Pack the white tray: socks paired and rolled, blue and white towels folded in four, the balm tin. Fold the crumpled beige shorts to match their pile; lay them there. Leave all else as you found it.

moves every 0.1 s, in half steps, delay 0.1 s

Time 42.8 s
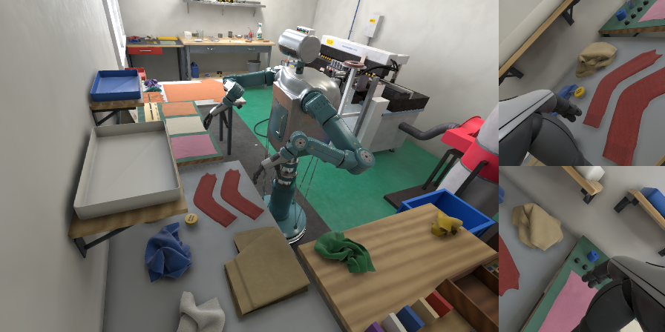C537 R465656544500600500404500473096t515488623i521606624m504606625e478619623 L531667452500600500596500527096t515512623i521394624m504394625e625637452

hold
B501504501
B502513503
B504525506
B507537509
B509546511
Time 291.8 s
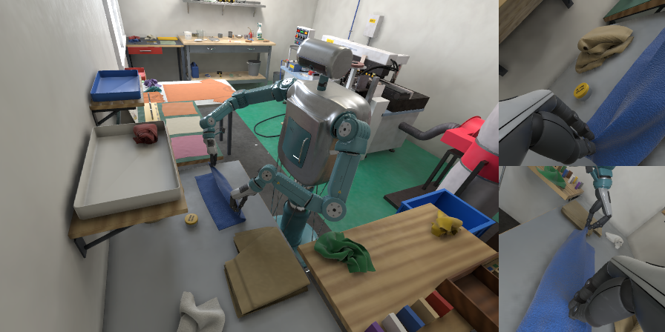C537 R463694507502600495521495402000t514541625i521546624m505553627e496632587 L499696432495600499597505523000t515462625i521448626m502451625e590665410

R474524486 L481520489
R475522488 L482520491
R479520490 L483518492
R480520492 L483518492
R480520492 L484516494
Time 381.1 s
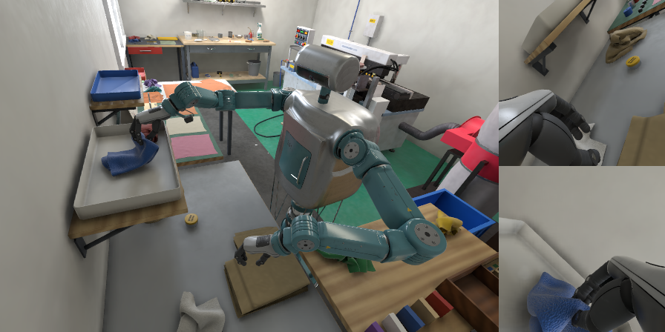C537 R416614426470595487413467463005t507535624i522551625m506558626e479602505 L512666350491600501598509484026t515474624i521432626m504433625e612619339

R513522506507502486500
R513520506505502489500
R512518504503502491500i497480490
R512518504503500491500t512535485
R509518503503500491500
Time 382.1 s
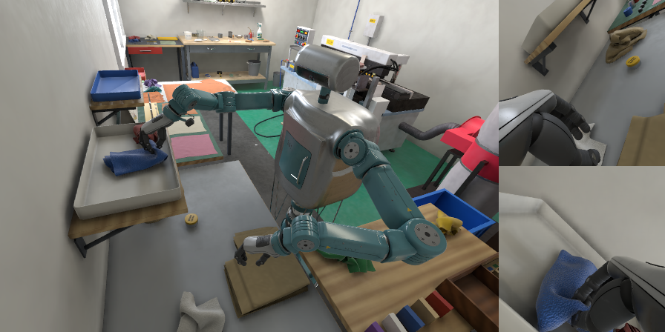C537 R421622428487599495408485463004t507534624i521550625m505556626e479603503 L512666350491600501598509484026t515474624i521432626m504433625e612619339

hold
hold
R497506499502500496500
R494512499503500493500
R495514496503500493500
R495512496501500494500
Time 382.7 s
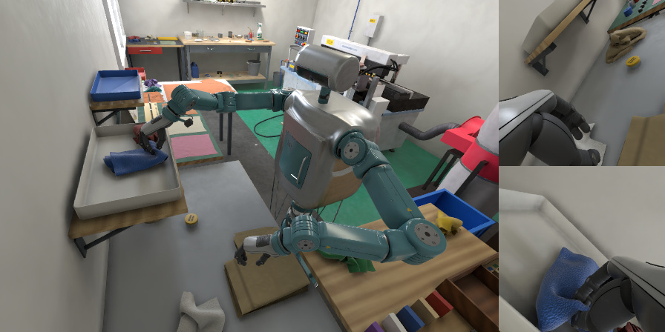C537 R421624428489599496408489462004t507534624i521550625m505556626e480603501 L512666350491600501598509484026t515474624i521432626m504433625e612619339

R496508498
hold
R500504500502500499500
hold
hold
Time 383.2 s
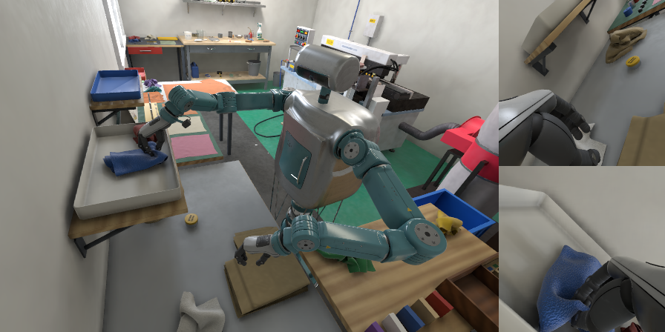C537 R420625428491600497408491462004t507534624i521550625m505556626e480603500 L512666350491600501598509484026t515474624i521432626m504433625e612619339

hold
Rt510526490i498490495m500493496
Rt509506498i499506500m499504499
R503504501501500497500t508492500i500514500m499512499
R503502501t509490500i501518500m499512500
Rt508490500i501517500m500511500
R503498501t504494500i501513500m500505500
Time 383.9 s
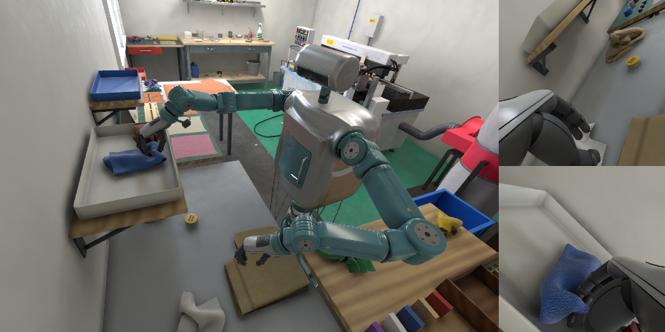C537 R421625428493600497408492462025t514526624i521565625m504568625e480603500 L512666350491600501598509484026t515474624i521432626m504433625e612619339

R503496501t500499500i501508500m500501500
R501492502t498503500i500505500m500501500
R503486501t499509499i499496500m500499500
R503480501t500517497i499489499m500496499
R503476501t502523493i499483497m500493498
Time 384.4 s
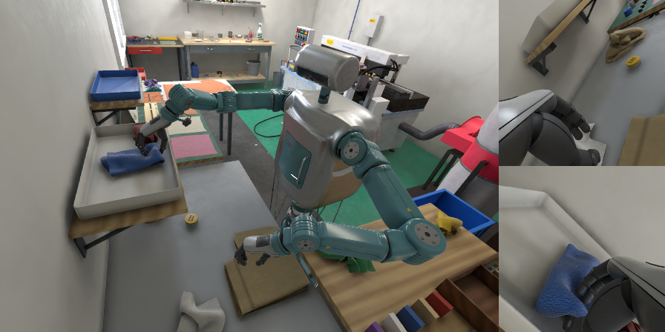C537 R422623428493600497408492462028t516528624i521573625m504571625e480601500 L512666350491600501598509484026t515474624i521432626m504433625e612619339

R504472502t501517494m500494498
R504472502499500503500t500505499i500495500m500497500
R504468502497500507500t500499501i500499500m500499501e497482509
R502464503497500507500t500497502
R503462505497500507500t500497501i500499500
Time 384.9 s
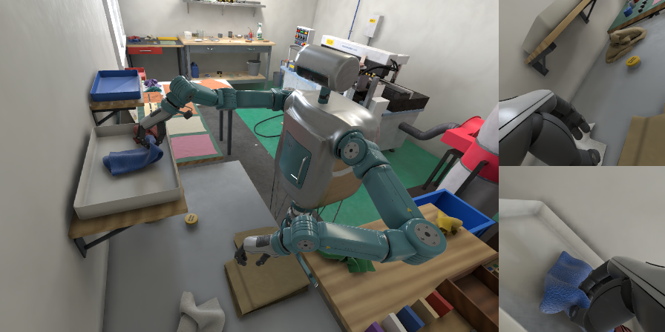C537 R422615429490599496408489462011t516539622i521565624m504566624e480597501 L512666350491600501598509484026t515474624i521432626m504433625e612619339

R505462504497500507500t500497501i500500501
R506460506497498507500t500497501i500501501
R510460508497496509500t500497501
R513460513495494511500
R517458518495494511500m500500501
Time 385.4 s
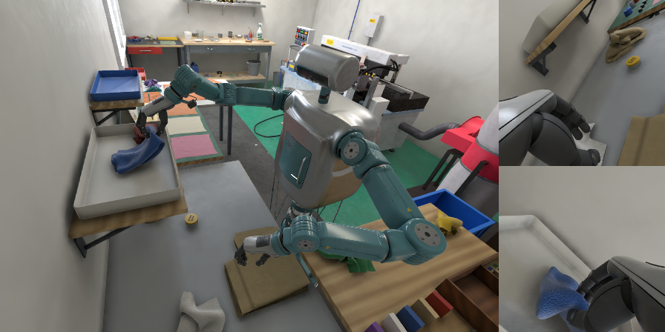C537 R424606430484598493409482462016t516534623i521566625m504565624e479595503 L512666350491600501598509484026t515474624i521432626m504433625e612619339

R519456518495494511500t500499501i500501500
R519458518495494511500t499491501i501504501m500504501
R513474513497496507500i501503500m500504500
Rt500493500i500502500
hold
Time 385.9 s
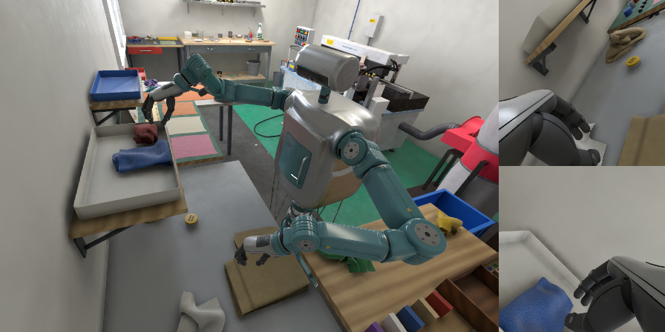C537 R428595434475596488414472458027t515526625i521569625m504569625e478594511 L512666350491600501598509484026t515474624i521432626m504433625e612619339

R499502498500500500500
R503500501t500498500i500502500m500502500 L497502499m500499500
R519500511500496500500t500494500i500505500m500505500 L489508498500490500500
R536500522500494500500t500495500i500505500 L482514495500480500500
R545502528500492500500 L477518494500476500500
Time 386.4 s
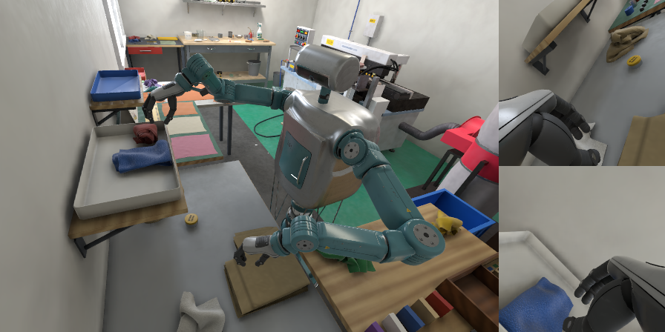C537 R431595436475596487415472456036t515522624i521572625m504573625e477595514 L511667350491600501599509489027t515474624i521432626m504432625e610622339

R546504530500492500500e496506541 L477520494500474500500
R543504532502492499500 L478520493499474498500
R542502535502492499500 L478520493499474498500
R540502536501494497500 L477520494500474500500
R539502537499494498500 L478520493500476500500
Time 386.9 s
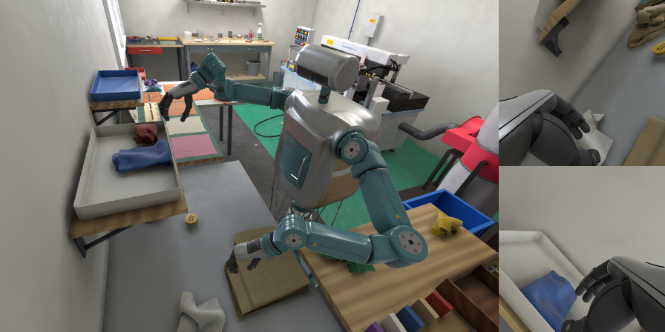C537 R442596444475596486418472450039t515520624i521574625m504574625e477598525 L505672348492600499599508513027t515474624i521432626m504432625e604631342

R539504537502492499500 L478520493500476500500
R537506538502492499500 L479520494500474500500
R535510542501490497500 L481520493499474498500
R534514545502486496500 L481520493499476498500
R535524549502484496500 L479520494498476501500
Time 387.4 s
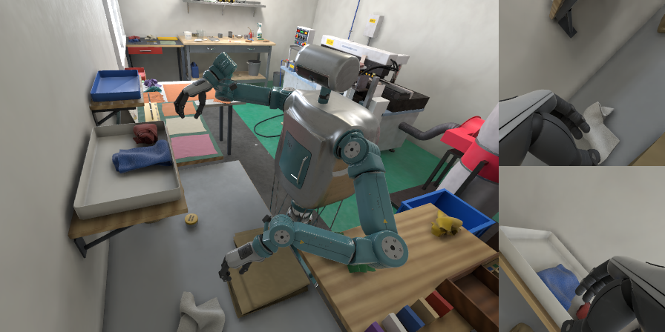C537 R451598453477596484421472445039t515520624i521574625m504574625e477601534 L500677346493600498594507533027t515474624i521432626m504432625e598637344

R533532553502484496500 L481522493500474500500
R532540556504486495500 L484522494499474498500
R530544557505484497500 L484522494499476498500
R528550556504484495500 L481522493500478500500
R525550556502486496500 L483522492500480500500
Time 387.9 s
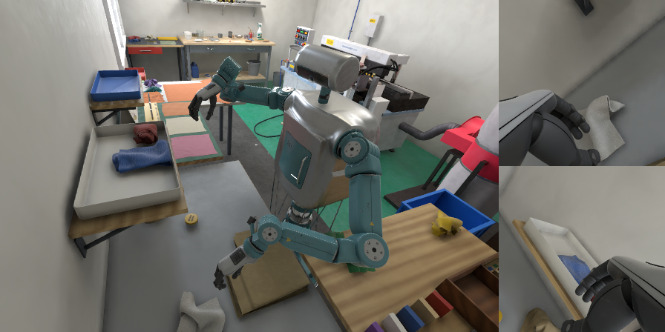C537 R461608469482597484430476432039t515520624i521574625m504574625e484609556 L495683344494600497583507555027t515474624i521432626m504432625e589645350

R523550552502486496500e547514579 L484522494500482500500
R519548547502486496500 L485522496500482500500
R517548544503486498500 L487522494500480500500
R516546542503488498500 L486522493500480500500
R516546539503490498500 L486522493502482499500
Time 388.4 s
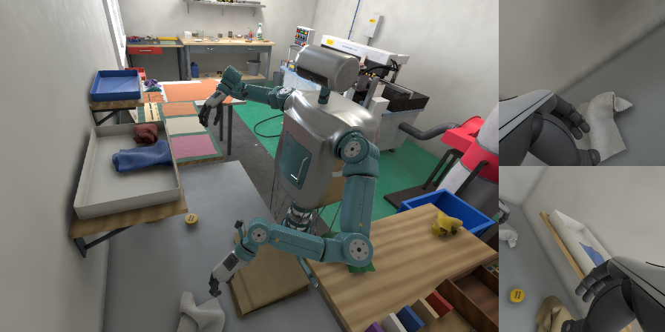C537 R467621482486598484439479424039t515520624i521574625m504574625e498612575 L490689342495600496572506570027t515474624i521432626m504432625e583650354

R515546538502492496500 L486524493502482499500
R513548537502492496500 L486524493499482498500
R512550536503490498500 L487524494499482498500
R512550536503490498500 L488522493500482500500
R510550534503490498500 L488524493500482500500
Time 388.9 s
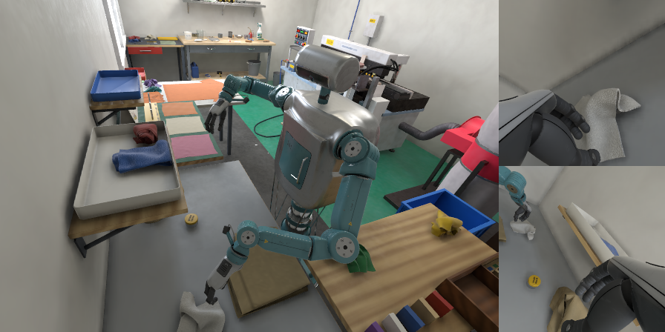C537 R470634492490598486445482418039t515520624i521574625m504574625e512606587 L487695340497600496559505581027t515474624i521432626m504432625e576653359

R511552531503492498500 L488524493500480500500
R507554529502492499500 L488524493502480499500
R504554528502490499500 L490524492502482499500
R503550527503490498500 L490522492500484500500
R503532515 L493514497500490500500
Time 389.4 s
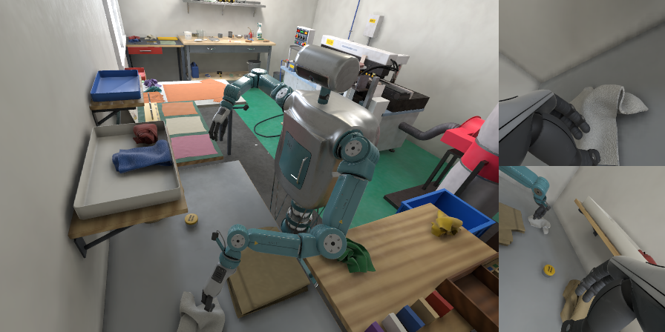C537 R473648500492599487453485413039t515520624i521574625m504574625e521598592 L484702338498600497544503590027t515474624i521432626m504432625e569654364

R501512504
hold
hold
L499514498e497496499
L496528498
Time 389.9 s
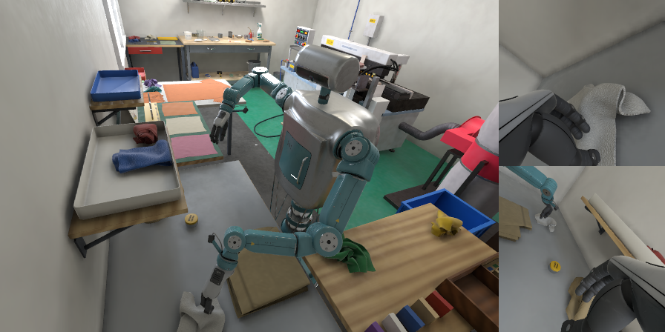C537 R473651502493599488454486412039t515520624i521574625m504574625e521598592 L483703338498600497541503591027t515474624i521432626m504432625e568654365

L496530498
L498526501
L500520500
L500516500
L500514500
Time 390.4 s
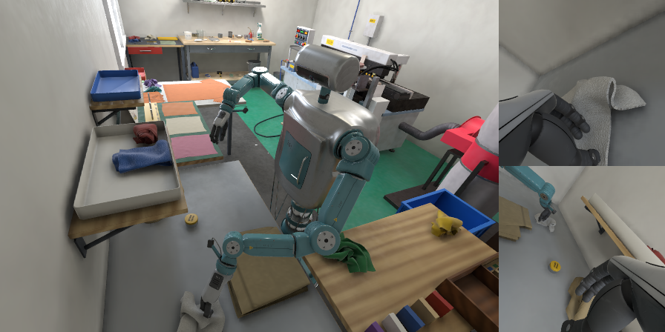C537 R473651502493599488454486412039t515520624i521574625m504574625e521598592 L483710338499600497541503591027t515474624i521432626m504432625e567655367

L500512500
L500508500
L500506500
hold
hold
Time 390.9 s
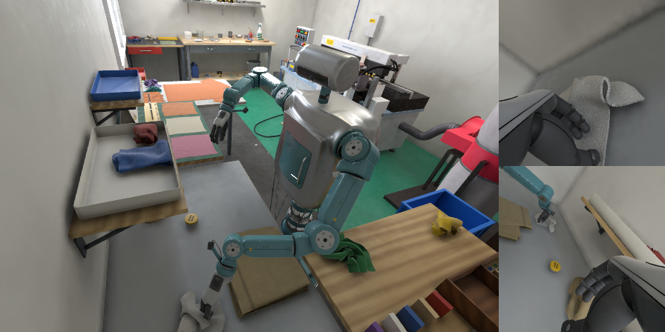C537 R473651502493599488454486412039t515520624i521574625m504574625e521598592 L483712338498600497542503591027t515474624i521433626m504432625e567655367

Lt500498500i500504500m500503500
Lt500496500i500506500m500505500
Li500506500
Lt500496500i500506500m500505500
Lt500496500i500506500m500505500
Lt500496500i500507499m500505500
Lt500496500i500507499m500505500
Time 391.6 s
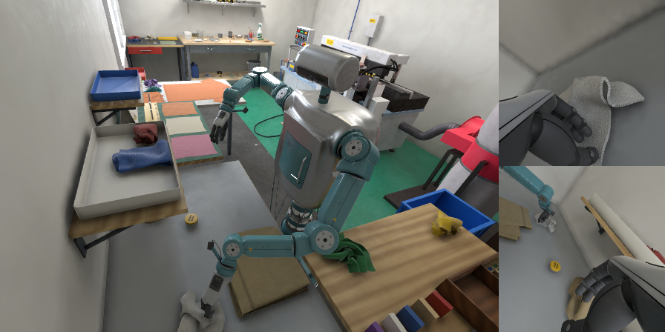C537 R473651502493599488454486412039t515520624i521574625m504574625e521598592 L483712338498600497542503591014t515469624i521441626m504439625e567655367

Lt500495500i500506500m500505500
Lt500495500i500505500m500505500
Lt500495500i500506499m500505500
Lt500495500i500506499m500505500
Lt500494500m500505500
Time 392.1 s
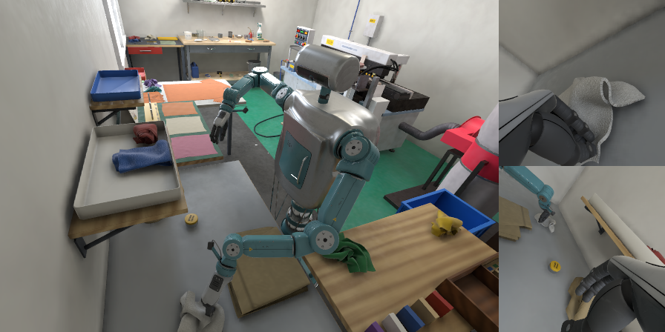C537 R473651502493599488454486412039t515520624i521574625m504574625e521598592 L483712338498600497542504591000t515464625i521450625m504447625e567655367

Lt500494500m500505500
Lt501492500m500505500
Lt501492499
Lt501490497i500503499m500503499
Lt503477492i498512495m501507496
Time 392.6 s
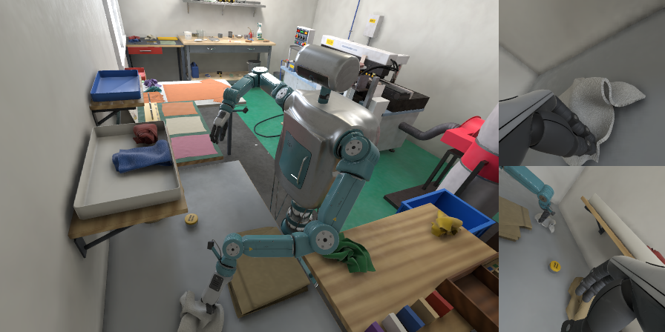C537 R473651502493599488454486412039t515520624i521574625m504574625e521598592 L483712338498600497542504591000t514461626i521452625m504452626e567655367

Lt504466485i497519490m502511493
L502506499t506463482i498521488m502512493
hold
Li497519489m503510494
Lt507469484
